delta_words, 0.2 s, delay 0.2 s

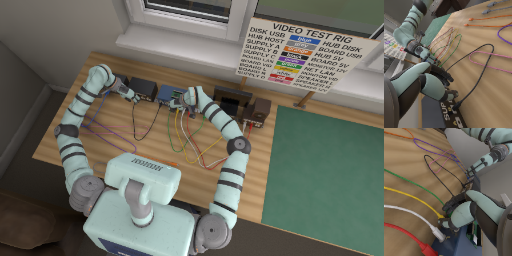R -89 986 499, 1 100 7, -98 0 19, 18, tips 13 24 105, 20 55 106, 6 55 106. L -304 942 529, 2 100 5, -96 0 29, 20, tips 13 -23 105, 20 -56 105, 5 -56 106. Base. Camera 1792, -1 93 38, 100 1 0

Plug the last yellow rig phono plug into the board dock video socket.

R right 1 down 14 away 2 tipaway 0 close 1t500500500i500500500m500500500 L right 0 open 1t500500500i501499500m500500500
